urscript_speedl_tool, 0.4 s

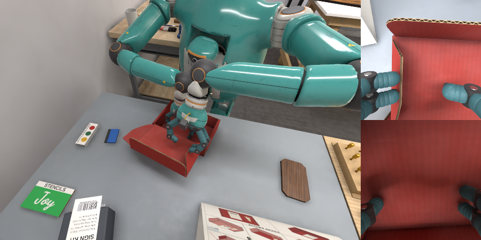R 9 587 423, -5 99 -14, 88 -2 -48, 92, tips 0 -55 145, 12 54 146, -12 54 147. L 21 460 268, -19 91 -36, -88 0 47, 46, tips 0 32 129, 12 -30 130, -12 -31 132. Base. Camera 607, 2 78 63, 100 -2 0

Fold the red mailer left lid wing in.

speedl(in_tool([0.000, 0.000, 0.000, 0.00, 0.00, 0.00]), a=5) # right
rq_move(68) # right
set_thumb([0.000, 0.000, 0.000]) # right
set_index([0.000, 0.000, 0.000]) # right
set_middle([0.000, 0.000, 0.000]) # right
speedl(in_tool([-0.001, -0.006, -0.007, 0.00, 0.03, 0.00]), a=5) # left
rq_move(162) # left
set_thumb([0.000, 0.000, 0.000]) # left
set_index([0.000, 0.000, 0.000]) # left
set_middle([0.000, 0.000, 0.000]) # left
set_base([0.000, 0.000, 0.000])
